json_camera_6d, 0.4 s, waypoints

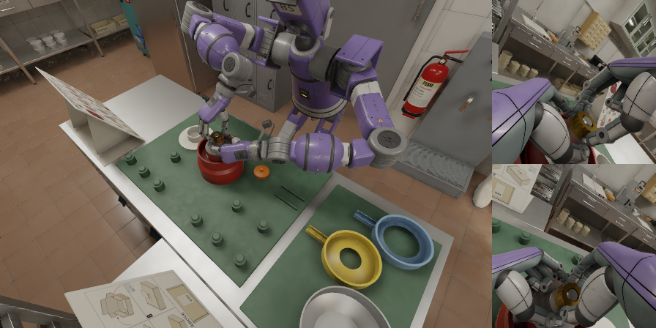R -99 -99 791, 4 64 77, -85 42 -31, 33, tips 15 22 124, 24 71 126, 6 70 125, -11 43 56. L -95 -79 809, -56 -39 73, 80 -47 36, 26, tips 15 -19 124, 16 -73 125, 6 -45 64, -10 -43 57. Base. Camera 1585, -4 -64 -77
{"right": {"position": [-0.099, -0.099, 0.791], "rotation": [0.519, 0.645, -0.561, -0.854, 0.420, -0.307], "gripper": 0.033, "thumb": [0.015, 0.022, 0.124], "index": [0.024, 0.071, 0.126], "middle": [0.006, 0.070, 0.125], "ring": [-0.011, 0.043, 0.056]}, "left": {"position": [-0.095, -0.079, 0.809], "rotation": [-0.206, -0.789, -0.578, 0.804, -0.473, 0.360], "gripper": 0.026, "thumb": [0.015, -0.019, 0.124], "index": [0.016, -0.073, 0.125], "middle": [0.006, -0.045, 0.064], "ring": [-0.010, -0.043, 0.057]}, "base": [0.000, 0.000, 0.000]}

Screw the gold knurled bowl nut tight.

{"right": {"position": [-0.099, -0.100, 0.792], "rotation": [0.990, 0.081, -0.116, -0.136, 0.765, -0.629], "gripper": 0.042, "thumb": [0.014, 0.018, 0.124], "index": [0.024, 0.076, 0.125], "middle": [0.006, 0.075, 0.125], "ring": [-0.011, 0.042, 0.061]}, "left": {"position": [-0.096, -0.079, 0.809], "rotation": [-0.206, -0.790, -0.578, 0.804, -0.473, 0.361], "gripper": 0.010, "thumb": [0.014, -0.026, 0.123], "index": [0.016, -0.066, 0.124], "middle": [0.006, -0.045, 0.064], "ring": [-0.011, -0.043, 0.056]}, "base": [0.000, 0.000, 0.000]}
